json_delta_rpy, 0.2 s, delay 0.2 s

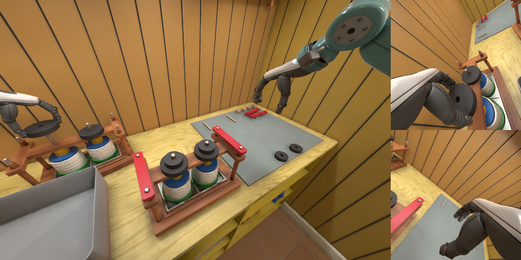R 540 -297 303, 0 0 -100, 98 21 0, 70, tips 15 4 124, 21 89 126, 4 89 125. L 605 436 241, 2 2 -100, -87 49 -1, 71, tips 15 -3 124, 21 -90 126, 4 -88 126. Base. Head -8 36. Camera 187 -12 480, 80 -11 -59, -14 -99 0

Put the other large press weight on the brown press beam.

{"left": {"position": {"x": -0.4, "y": 1.5, "z": -10.4}, "grip": 0.58}}
